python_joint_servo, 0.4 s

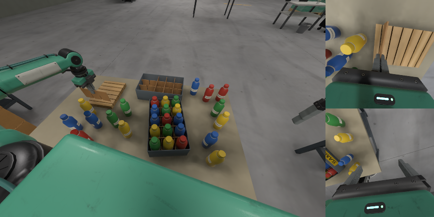R joints 137 75 -118 122 -71 99 -134, 432 -383 298, 0 0 -100, 0 -100 0, 110. L joints 91 89 -95 101 89 -86 107, 467 588 128, 0 0 -100, 100 8 0, 2. Torso joints 582. Base. Head 18 51. Camera 125 24 587, 59 19 -78, 31 -95 0
right.servo_j([2.386, 1.305, -2.062, 2.129, -1.242, 1.720, -2.344])
right.gripper.move(0.110)
left.servo_j([1.590, 1.546, -1.655, 1.770, 1.556, -1.503, 1.872])
left.gripper.move(0.002)
torso.move(0.582)
base.move(0.000, 0.000, 0.000)
head.move(0.316, 0.898)

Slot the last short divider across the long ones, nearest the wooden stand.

right.servo_j([2.379, 1.307, -2.065, 2.131, -1.249, 1.714, -2.345])
left.servo_j([1.727, 1.494, -1.585, 1.750, 1.613, -1.717, 1.630])
left.gripper.move(0.000)
torso.move(0.586)
head.move(0.313, 0.898)
